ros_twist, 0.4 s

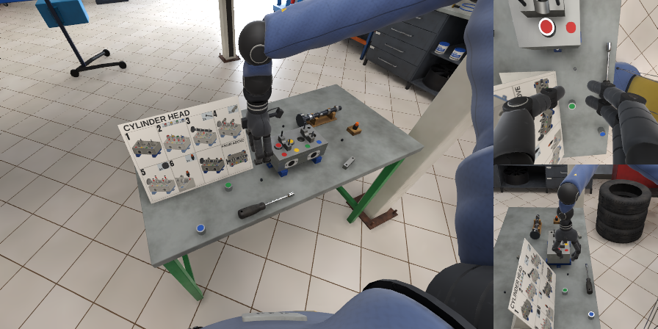R 644 -167 986, -4 -2 -100, -99 -12 5, 38, tips 0 -31 177, 15 30 178, -15 29 178. Base. Head -12 49. Camera 133 -22 1539, 64 -13 -76, -21 -98 0

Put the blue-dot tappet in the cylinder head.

twist: {linear: {x: -0.167, y: 0.224, z: -0.073}, angular: {x: 0.01, y: 0.00, z: 0.37}}
gripper: {position: 0.038}
thumb: {thumb_x: 0.000, thumb_y: 0.000, thumb_z: 0.000}
index: {index_x: 0.000, index_y: 0.000, index_z: 0.000}
middle: {middle_x: 0.000, middle_y: 0.000, middle_z: 0.000}
cmd_vel: {linear: {x: 0.000, y: 0.000}, angular: {z: 0.000}}
head: {pan: 0.00, tilt: 0.00}
